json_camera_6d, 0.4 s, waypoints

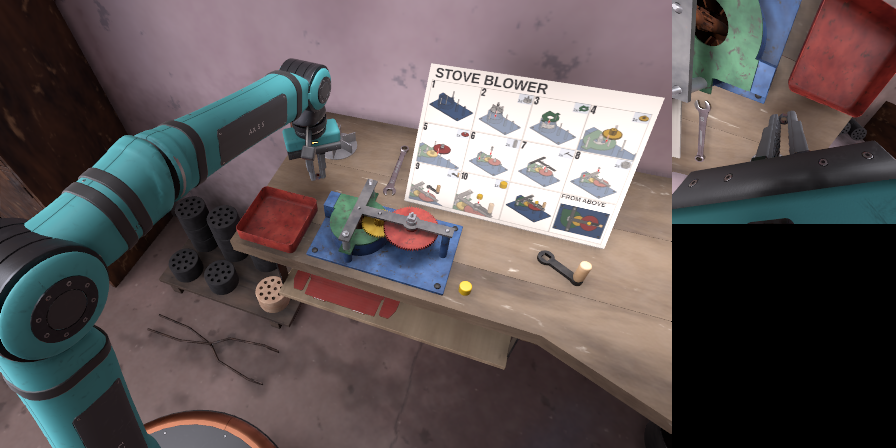R -41 -113 994, 8 63 77, -97 23 -9, 12. Camera 1583, -7 -63 -77
{"arm": {"position": [-0.041, -0.113, 0.994], "rotation": [0.232, 0.741, -0.630, -0.969, 0.229, -0.088], "gripper": 0.012}}

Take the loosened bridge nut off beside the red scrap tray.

{"arm": {"position": [-0.105, -0.090, 1.062], "rotation": [-0.360, 0.743, -0.565, -0.930, -0.235, 0.284], "gripper": 0.000}}
